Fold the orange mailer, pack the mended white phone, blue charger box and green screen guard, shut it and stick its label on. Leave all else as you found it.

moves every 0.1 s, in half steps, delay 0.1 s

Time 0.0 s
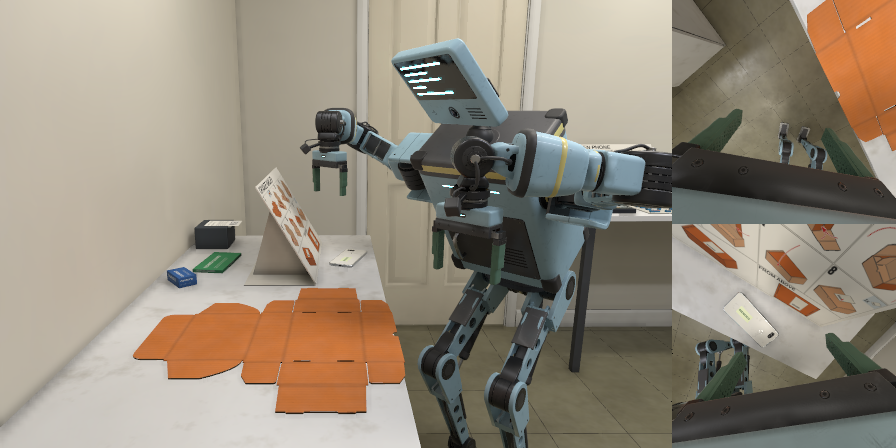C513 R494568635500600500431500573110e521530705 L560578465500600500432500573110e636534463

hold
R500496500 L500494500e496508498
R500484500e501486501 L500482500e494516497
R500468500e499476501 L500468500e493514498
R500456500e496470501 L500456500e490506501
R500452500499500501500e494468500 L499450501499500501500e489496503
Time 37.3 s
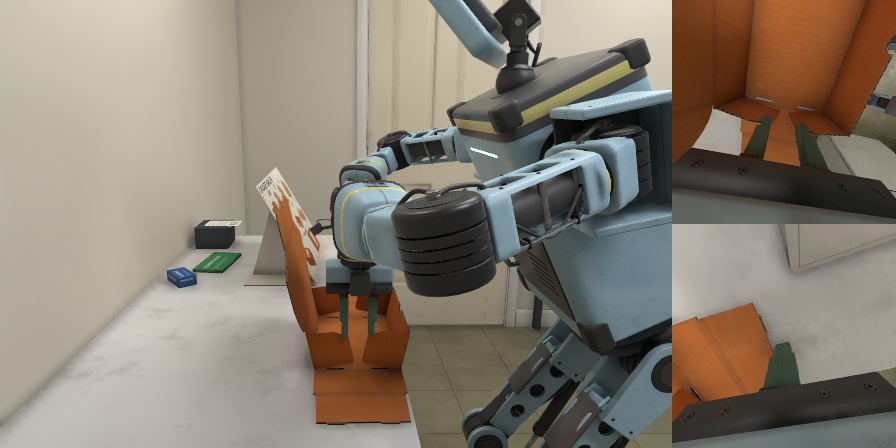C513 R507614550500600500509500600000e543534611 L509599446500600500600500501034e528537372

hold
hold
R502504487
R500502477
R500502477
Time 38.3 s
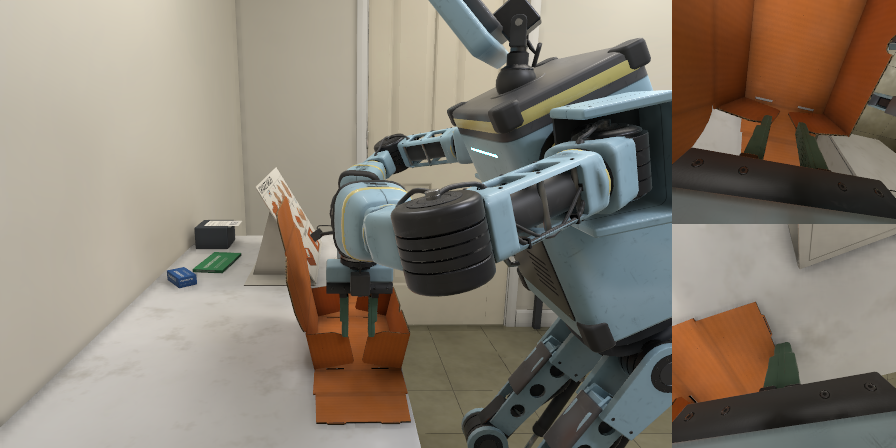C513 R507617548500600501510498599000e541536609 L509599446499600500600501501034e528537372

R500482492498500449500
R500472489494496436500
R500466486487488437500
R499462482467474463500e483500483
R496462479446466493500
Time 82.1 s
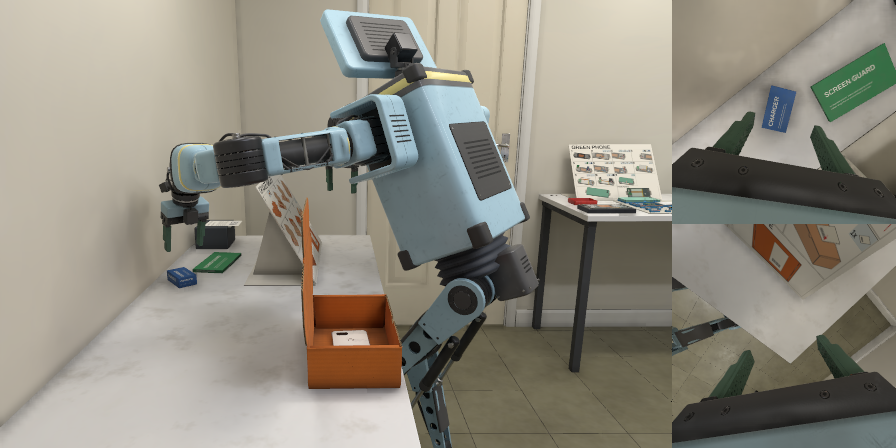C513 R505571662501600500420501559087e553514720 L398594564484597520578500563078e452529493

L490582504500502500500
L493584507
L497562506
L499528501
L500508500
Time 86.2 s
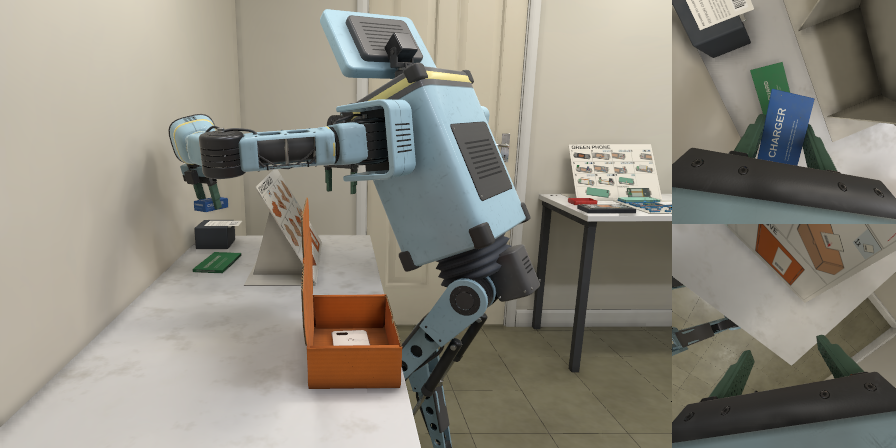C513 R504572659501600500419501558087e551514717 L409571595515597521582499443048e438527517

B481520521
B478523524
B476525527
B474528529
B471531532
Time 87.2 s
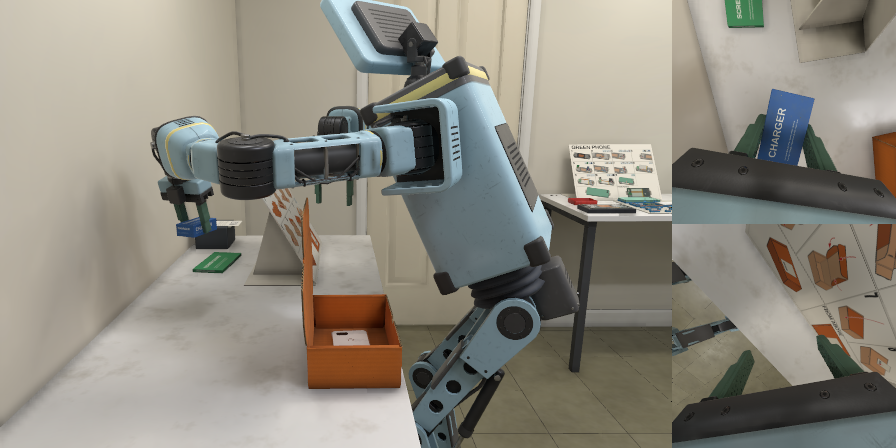C513 R498571605501600500408501540087e532514672 L420571522511597524592499462048e464527452

B463538540
B463538540
B463537541
B465536539
B465536538
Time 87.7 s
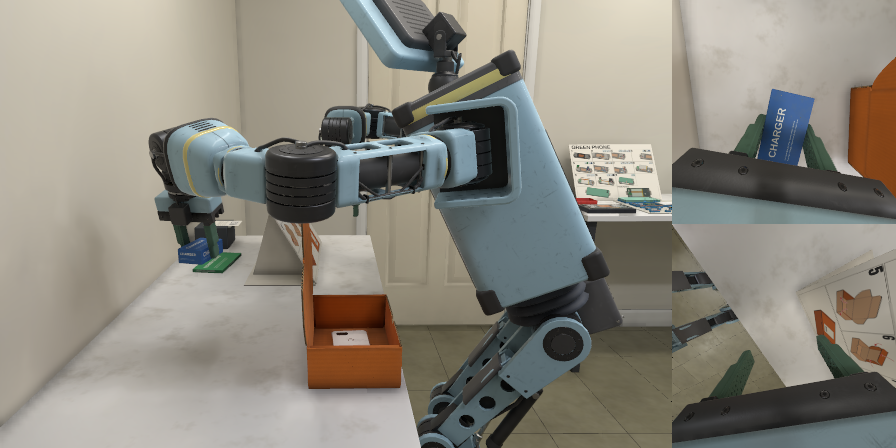C513 R501571570501600501404501527087e525514638 L434571477507597525597499475048e491527411

B467534536
B469532535
B471531533
B473529530
B476525527
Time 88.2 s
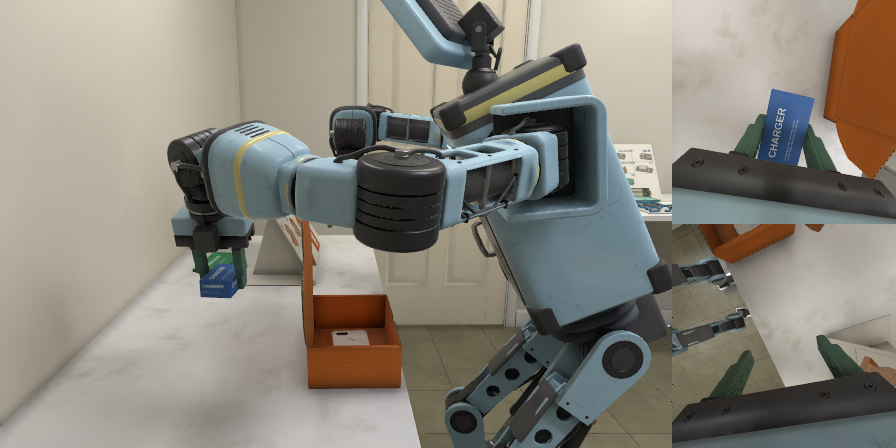C513 R509571533501600501401501512087e522514607 L457571431503597526599499489048e520527377

B478522524
B481519521
B485516517
B489513514
B492510510
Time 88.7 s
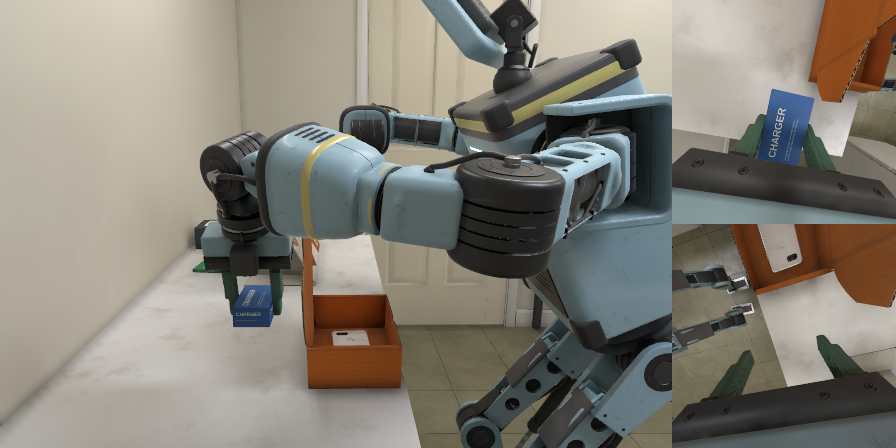C513 R517571512500600501400500504087e523514588 L473571407501597526600499498048e540527358

B495506506
hold
hold
hold
hold
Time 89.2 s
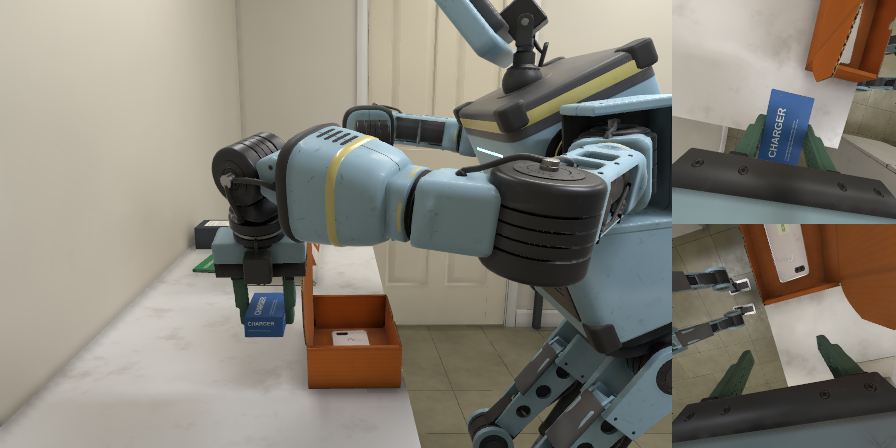C513 R518571508501600501400500502087e523514583 L477571401501597526600499500048e545527354

hold
hold
hold
L547506502
L590512508
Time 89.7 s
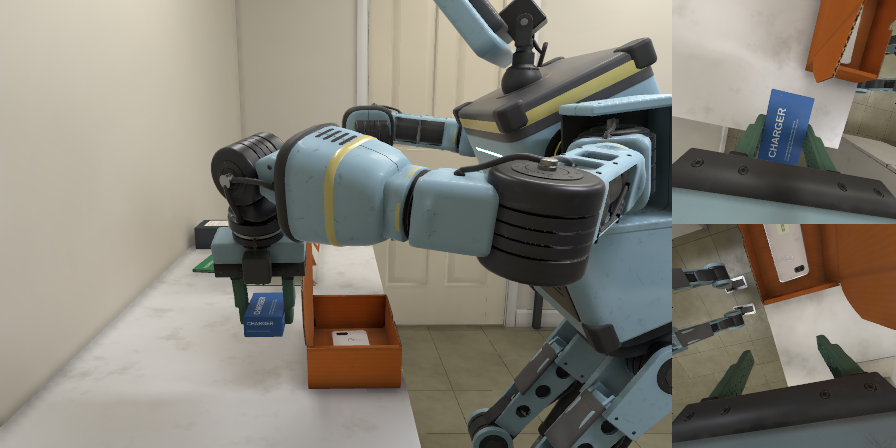C513 R518571508501600501400501502087e523514583 L477571401501597526600499500048e545527354

L607514525
L601514547
L583514570
L567514588e494500503
L552514600
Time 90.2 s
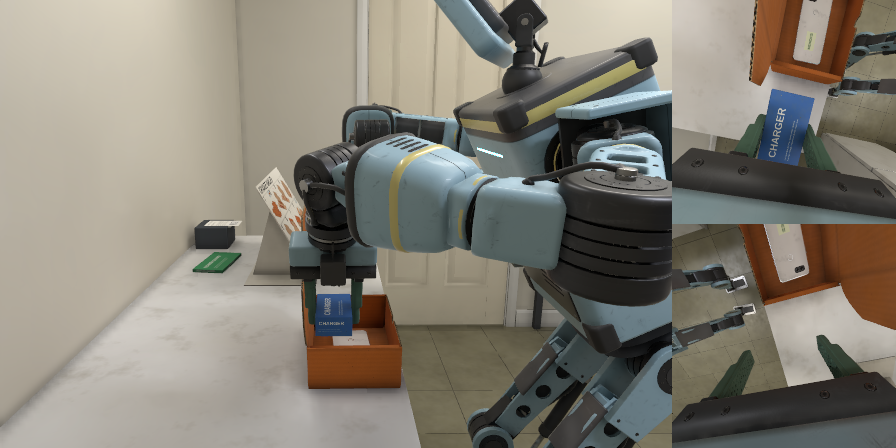C513 R518571508501600501400501502087e523514583 L501575411500597526600500500048e558528346

L539514607
L529518611
L519522609
L513530606e428520564
L509538605501498501500e432522568
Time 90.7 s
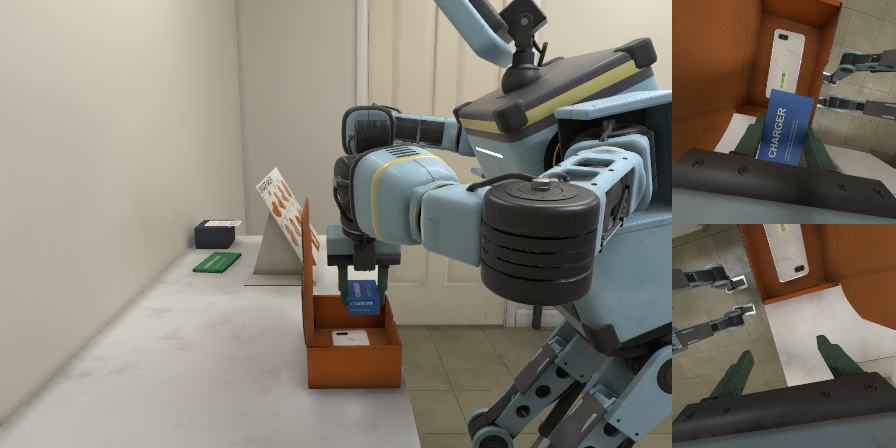C513 R518571508501600501400501502087e523514583 L511580439501597525600499500048e544532356

L505550598
L507560585
L505540551
L501514516
L500500500
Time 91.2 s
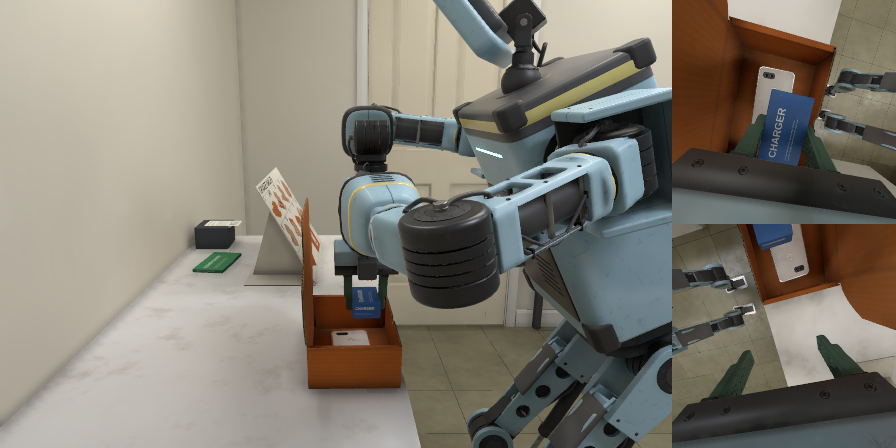C513 R518572508501600501400501502087e523514583 L513592461501597525600499501048e530540373

hold
L497508500
L486554500
L476598498
L482596498
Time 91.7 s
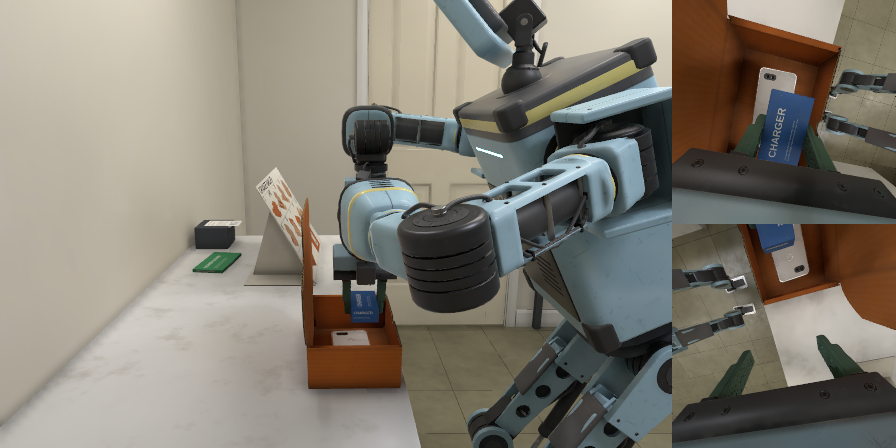C513 R518571508501600501400501502087e523514583 L512597461500597526600500501048e530542373

L492568500e506526506
L499534499
hold
hold
L500500500
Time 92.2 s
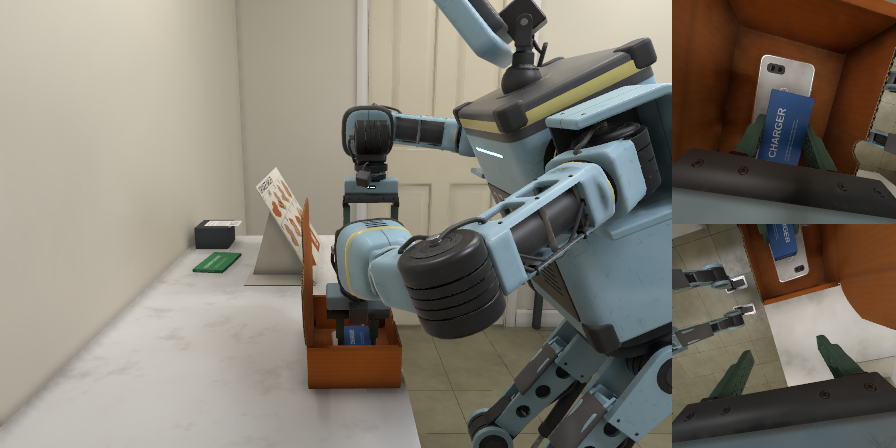C513 R518571508501600501400501502087e523514583 L509612461500597526600500501048e532549375

L500500500500500500512
hold
hold
hold
L500494500
L500460500
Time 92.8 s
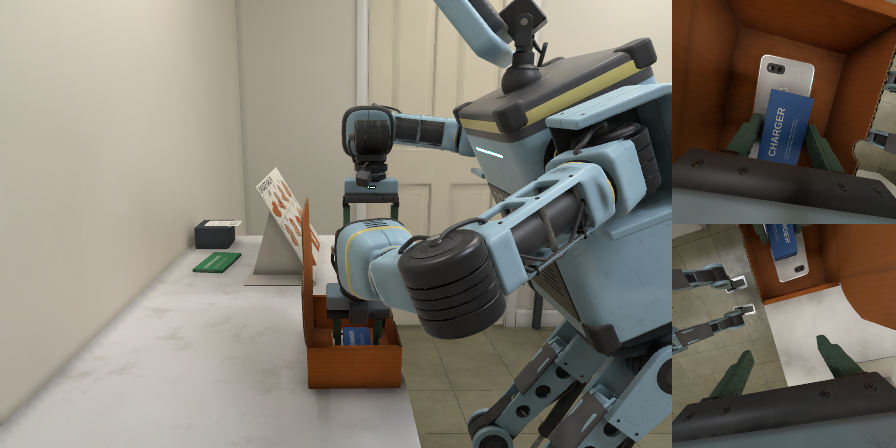C513 R518571508501600501400501502087e523514583 L509612461500597526600500501060e532549375

L503422500
L504404502
L506406492499500499540
L512424452496492496540e516452459
L519446407494482494540e547456430
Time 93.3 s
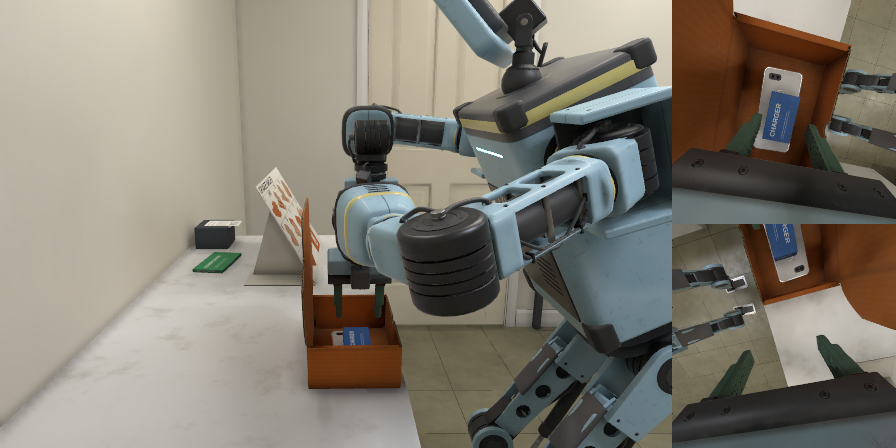C513 R518571508501600501400501502087e523514583 L510594460500597525600500501061e530541373

L518456383492476494534e567458417
L507458380489472494500
L485460381487468493500
L464466385485464493500
L437470394483462494500
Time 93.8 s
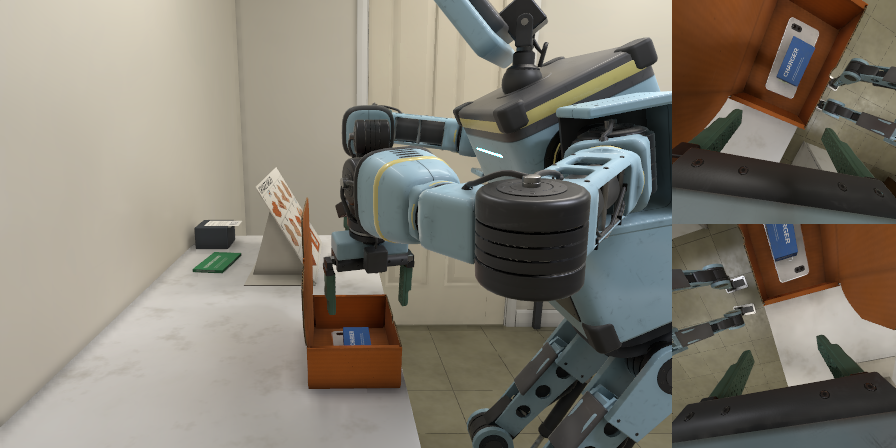C513 R518571508501600501400501502087e523514583 L512581432500598518597496524110e546530354

L418476406485462495500
L404480417486464497500
L397484427486468497500e468484522
L391484430487470498500
L398484437489474500500
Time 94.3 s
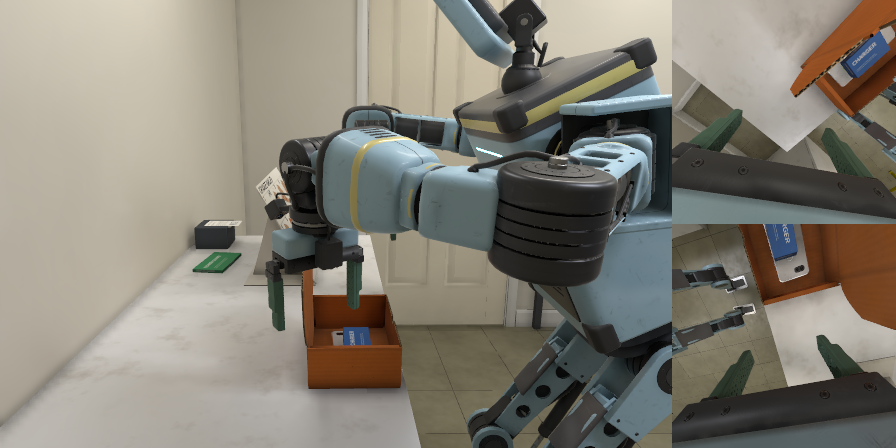C513 R518571508501600501400501502087e523514583 L491574408500600505584497555110e546526353

L437490461493486501500
hold
L496500498
L499502501
hold
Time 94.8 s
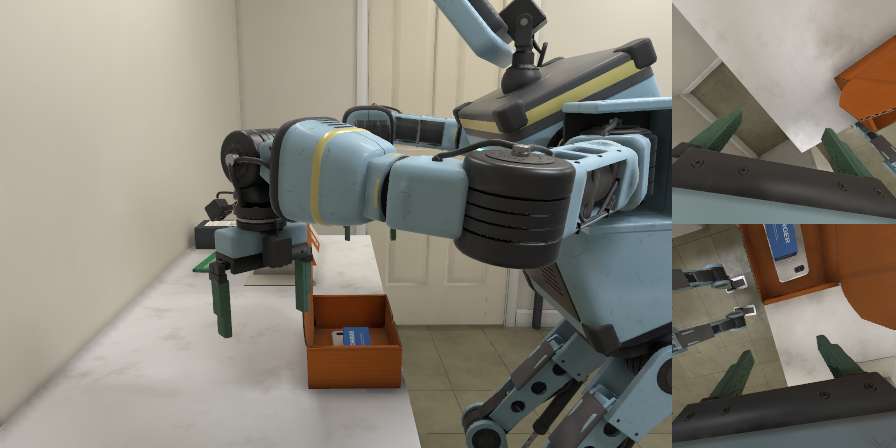C513 R518571508501600501400501502087e523514583 L477571399500600500577500564110e541524358

B503497494
B509493485
B516488473
B523483462
B528479452
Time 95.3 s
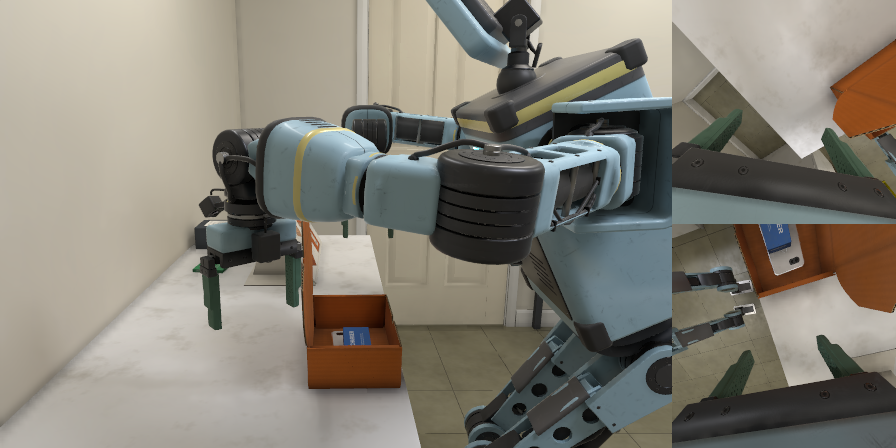C513 R516571514500600501400500506087e524514589 L471571407500600500579500561110e532524364

B532475445
B536471437
B540467431
B543464425
B544463422
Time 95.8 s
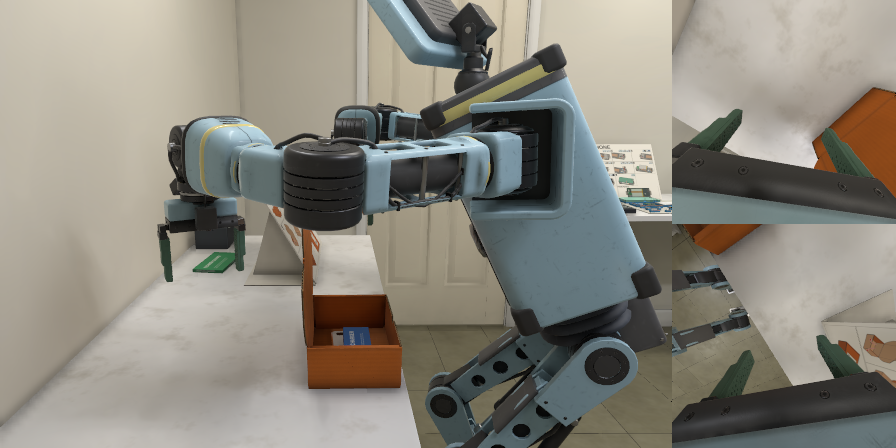C513 R508571549501600501404500527087e532514621 L440572455500600500591500542110e491524399

B545463420
B545462419
L500498500500498500500 B544463421
B543465425
B541467429
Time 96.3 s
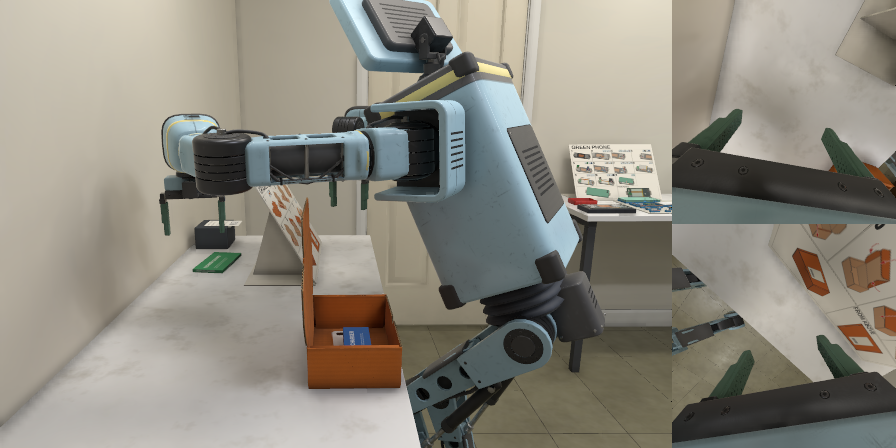C513 R509572594501600500414501552087e554514661 L419572522500600500599500517110e450524460

L501500499 B537470436
B533473442
B528478451
B522482460
B516487471
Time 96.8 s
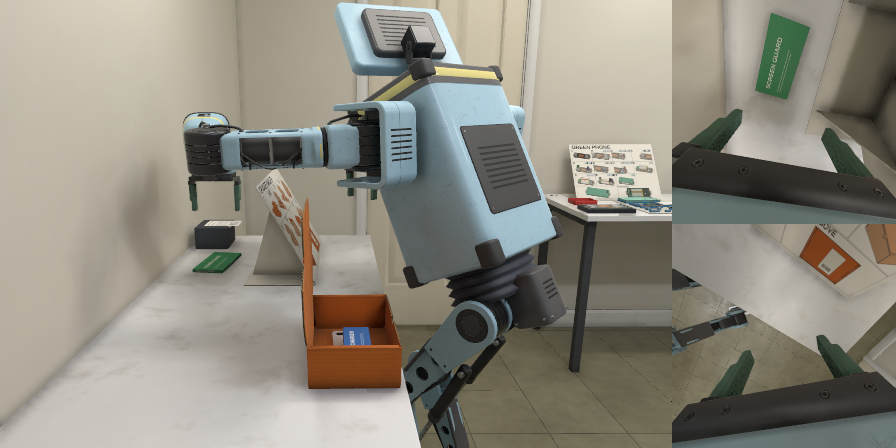C513 R522572637501600500431501572087e579514686 L416572590500600500600500492110e431524516

B511492482
B505497493
hold
hold
hold
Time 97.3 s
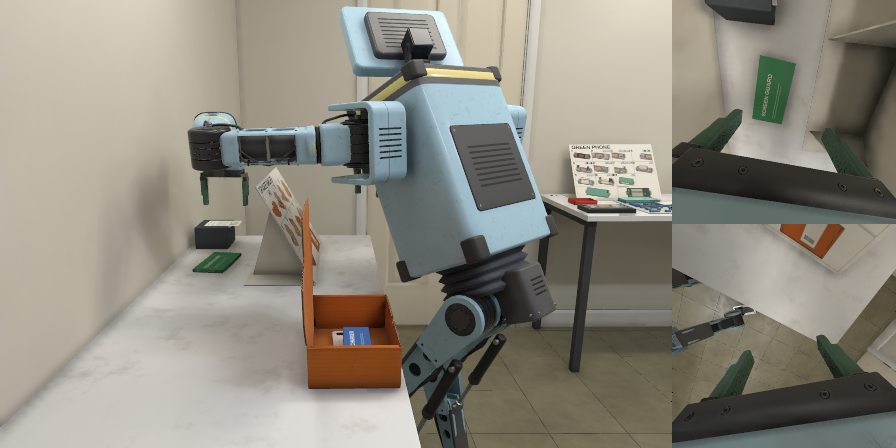C513 R526572646501600500435501576087e586514692 L417572605500600500599500486110e429524530

hold
hold
hold
hold
L483538502
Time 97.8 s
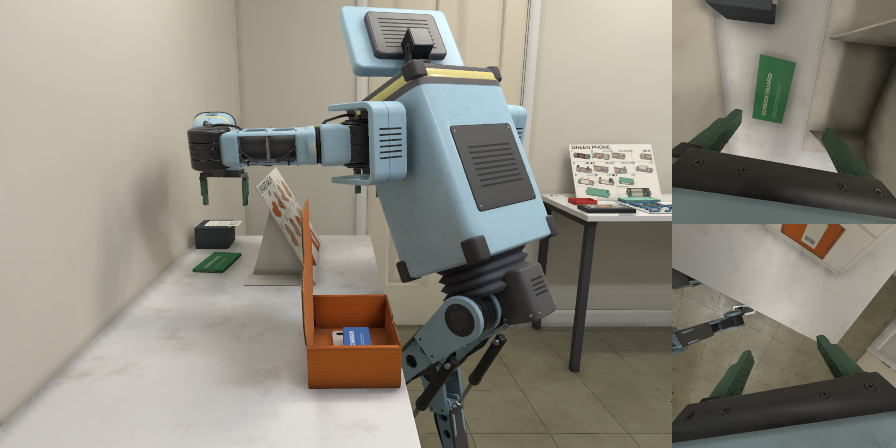C513 R526572646501600500435501576087e586514692 L417572605500600500599500486110e429524530

L466578508500498500500
L459598509500496500500
L462588509
L476554504
hold
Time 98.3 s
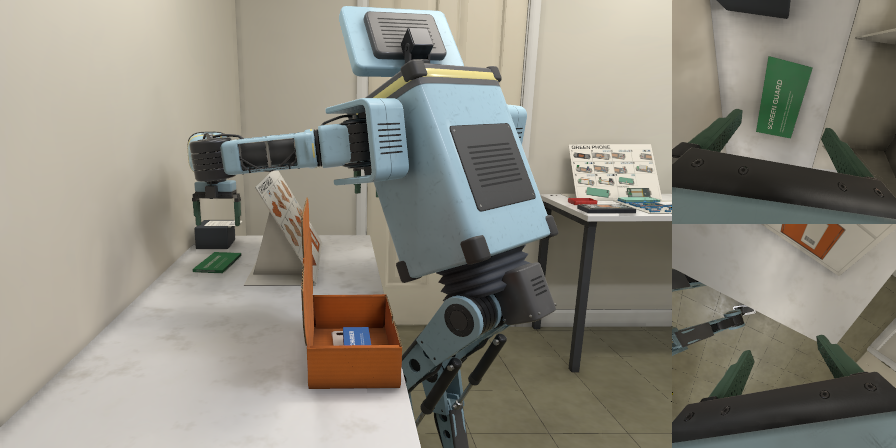C513 R526572646501600500435501576087e586514692 L410589607501600500599499488110e429532533

L499500501
hold
L501506499
L503532497
L504560493e501518501
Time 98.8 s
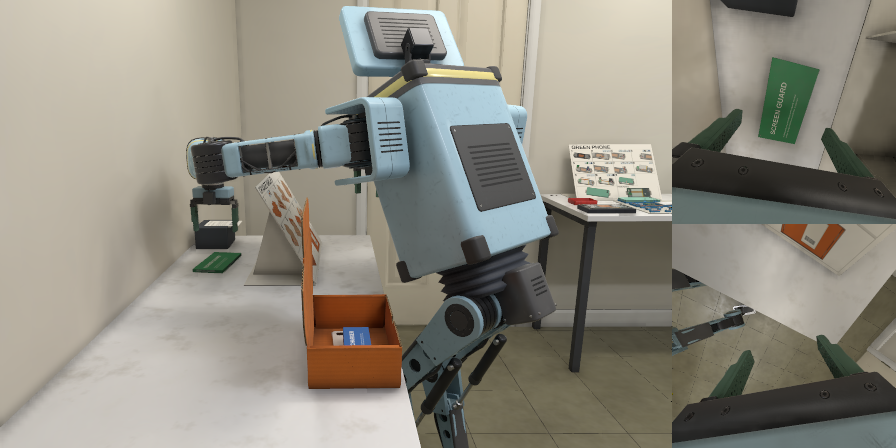C513 R526571646501600500435501576087e586514692 L408592607500600500599500487110e429533534

L506576492e503522500
L504576493
L504574496
L501566499
L500546500500502500500
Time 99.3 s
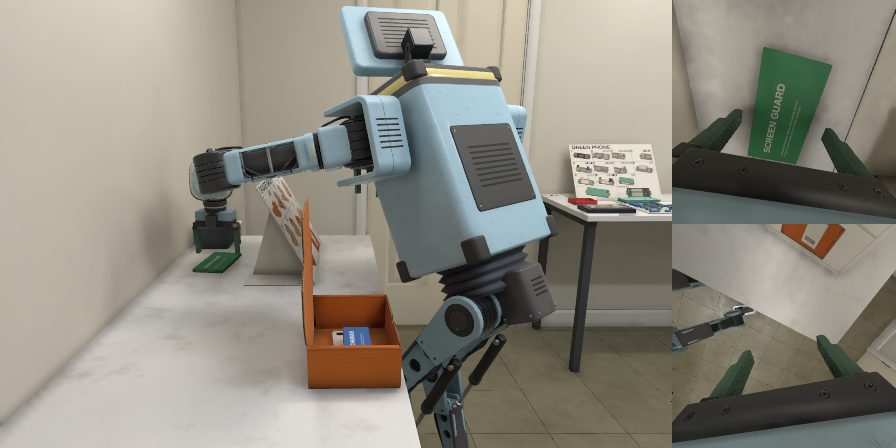C513 R526571646501600500435501576087e586514692 L410610606500600500599500488110e431540534

L500524500
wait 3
L499504499500500500460
L499504499500500500460
L499504499500500500460
hold
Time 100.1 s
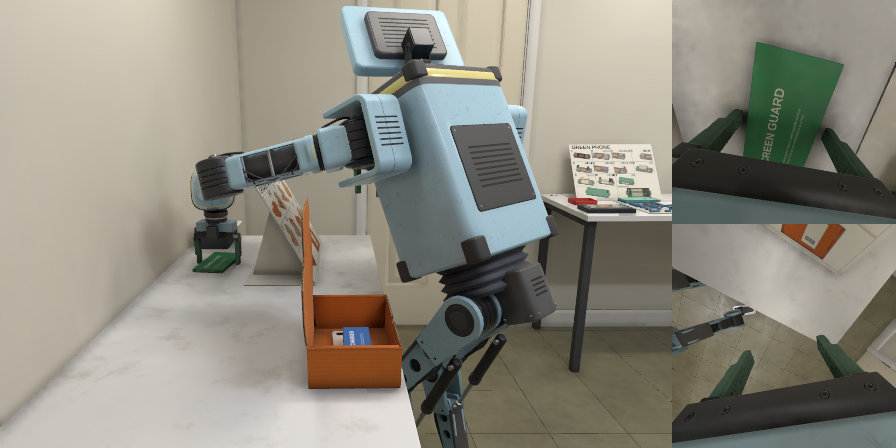C513 R526571646501600500435501576087e586514692 L410617606500600500599500487110e431542535

hold
L500504500500498500460
L501504499500500500490
L501504499500500500490
L500504500500500500490
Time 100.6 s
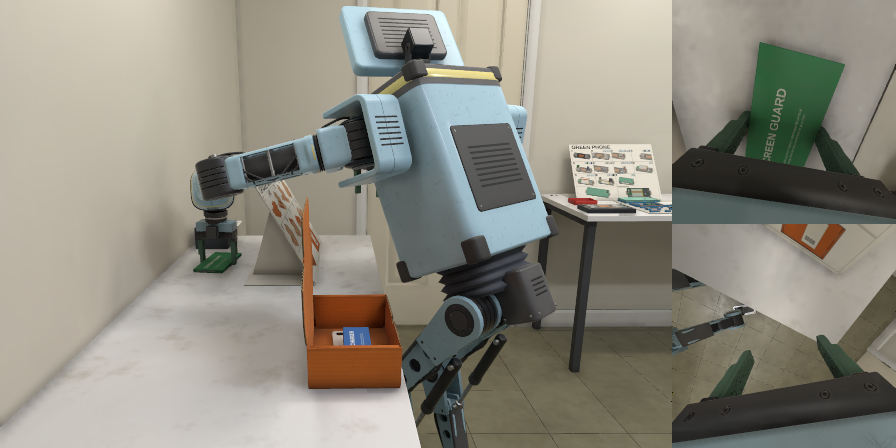C513 R526571646501600500435501576087e586514692 L409617606500600500599500487086e431542535

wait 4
R529500527 L500470500
R561500555 L500434500
R575500567 L507398502e489454486
R569500561 L514386500
R543500539 L518380499
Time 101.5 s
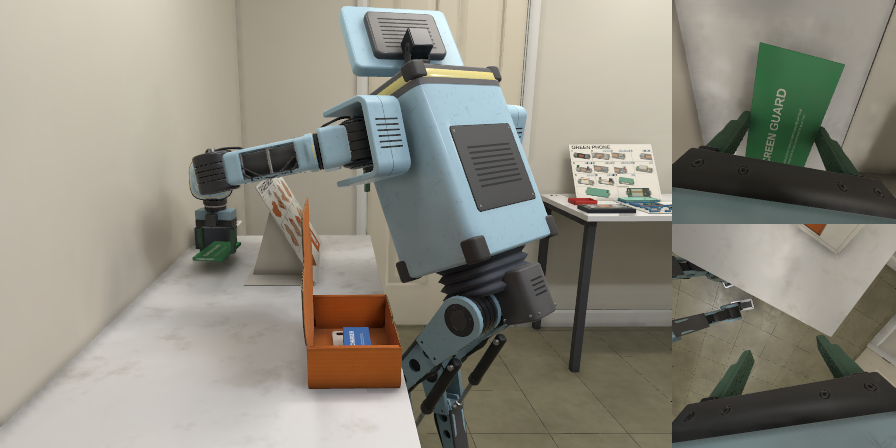C513 R536572655501600500435501576087e601516694 L410605606500600500599500487086e430537532

R514500512 L520384498
L524384499
L530386502e497454503
L540386504e498452507
L545390504e500456511
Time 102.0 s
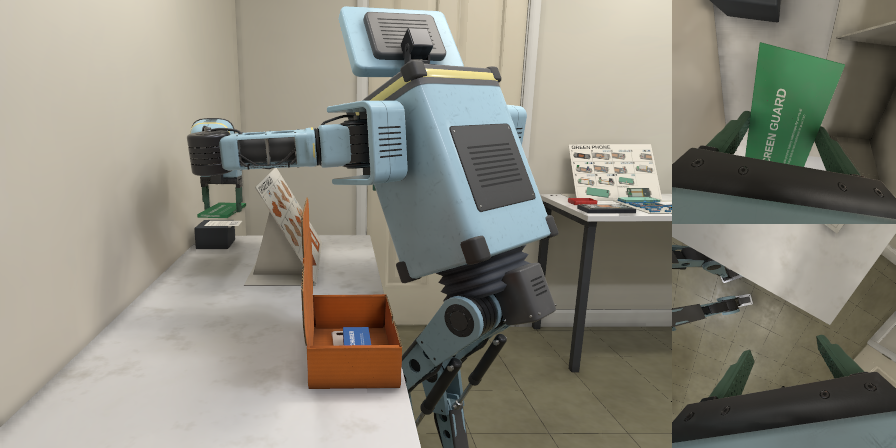C513 R542571659501600500435501576087e609516695 L416573605500600501599500487086e429525530

L555394505e501460516
R500500500 L565402507e502462520
L578414512e505450520
L589428515e508436523
Re500500500 L603448518e512438527
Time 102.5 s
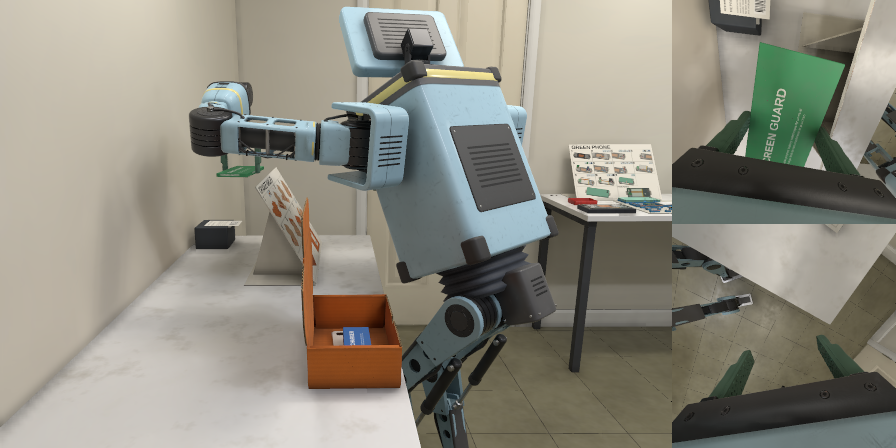C513 R542571659501600500435501576087e609516695 L432546607500600500599500487086e429514534

L610470519499504499500e511462537
L613492522499516499500e510480548
L615510525501530499500e510492554
L614530526501534499500e513500563
L610540528500534497500e516506568
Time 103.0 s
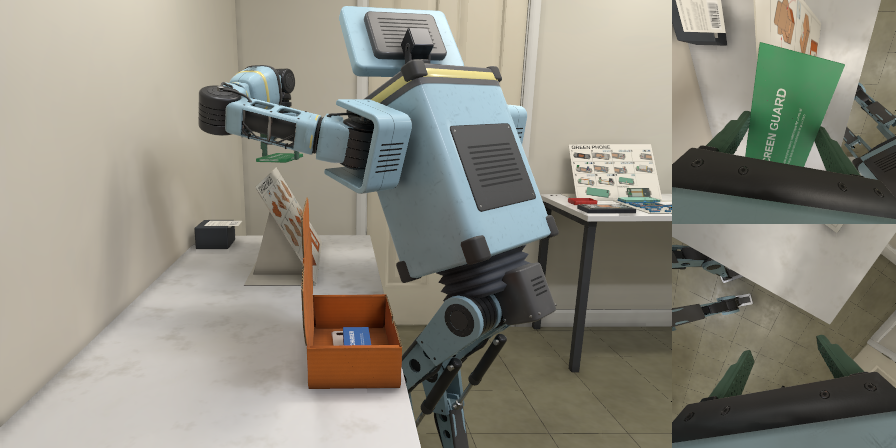C513 R542571659501600500435501576087e609516695 L461540612499600500597501476086e432504544

L605546529500534497500e520510573
L601554530500536497500
L598558533501536499500
L595558539501538499500
L592560544500542500500
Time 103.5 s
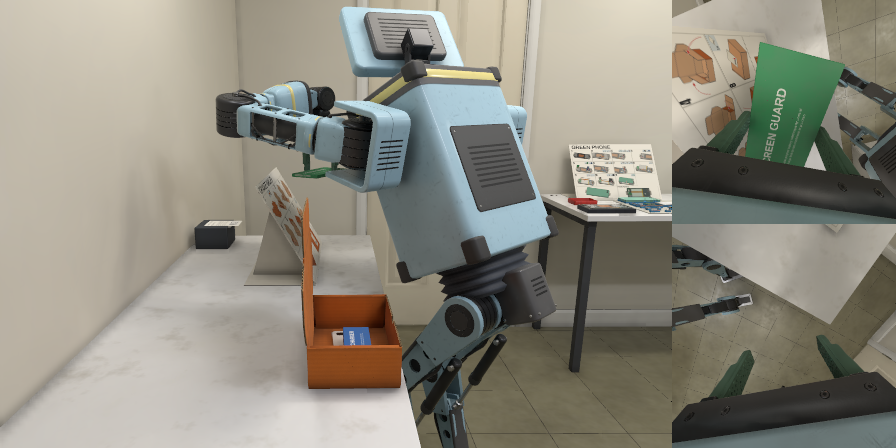C513 R542571659501600500435501576087e609516695 L489553620500600500584500446086e438508564

L584556547500544500500e551522582
L552534531501530499500e530514546
L517510512
hold
hold
